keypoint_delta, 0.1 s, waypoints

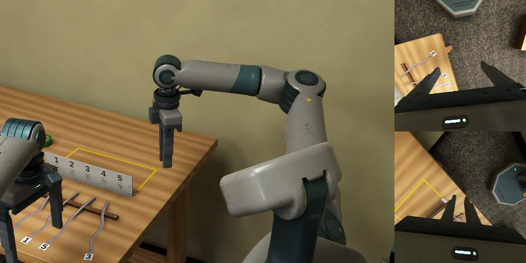R -47 728 1180, 0 100 0, 31 0 -95, 26. L -316 757 867, 0 100 0, -46 0 -89, 128. Camera 879, 3 47 88, 100 -5 0

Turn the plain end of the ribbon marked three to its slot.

R460514496488500494512500506 L500500500500500500500500500
